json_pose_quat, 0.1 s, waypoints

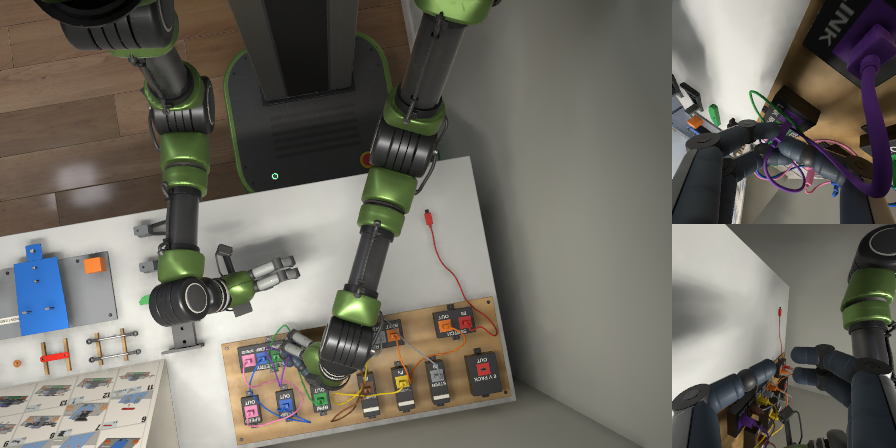R 435 -87 116, -15 93 -33, -17 30 94, 14, tips 0 -16 130, 12 15 130, -12 15 130. L 595 -131 48, -16 -60 -79, 86 31 -40, 0, tips 0 4 126, 12 -12 132, -12 3 126. Base. Camera 461 -22 1401, -7 2 -100, 18 98 0
{"right": {"position": [0.435, -0.087, 0.116], "rotation": [0.012, 0.113, -0.806, -0.580], "gripper": 0.014, "thumb": [0.000, -0.016, 0.130], "index": [0.012, 0.015, 0.130], "middle": [-0.012, 0.015, 0.130]}, "left": {"position": [0.595, -0.131, 0.048], "rotation": [0.097, 0.499, 0.802, -0.313], "gripper": 0.000, "thumb": [0.000, 0.004, 0.126], "index": [0.012, -0.012, 0.132], "middle": [-0.012, 0.003, 0.126]}, "base": [0.000, 0.000, 0.000]}

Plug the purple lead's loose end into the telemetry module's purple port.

{"right": {"index": [0.012, 0.015, 0.131], "middle": [-0.012, 0.015, 0.131]}, "left": {"position": [0.595, -0.131, 0.038], "rotation": [0.090, 0.516, 0.792, -0.315], "thumb": [0.000, -0.016, 0.108], "index": [0.012, 0.014, 0.115], "middle": [-0.012, 0.013, 0.118]}, "base": [0.000, 0.001, 0.000]}
